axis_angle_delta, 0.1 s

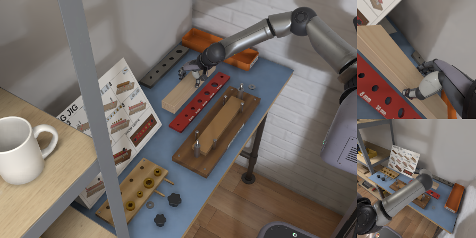R 646 -174 98, 0 -1 -100, 100 -8 0, 51, tips 13 8 105, 17 72 105, 3 72 105, -11 72 102. Base. Camera 172 832 1113, 31 -60 -74, -89 -46 0

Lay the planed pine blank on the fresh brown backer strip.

position: 0.0 -0.1 0.1; rotation: 0.69 -0.71 -0.15 0.1; gripper: 3.7; thumb: 0.0 2.7 -0.5; index: 0.0 -1.6 -0.1; middle: 0.0 -0.9 -0.1; ring: 0.1 -0.4 0.0
base: -2.2 0.9 0.1
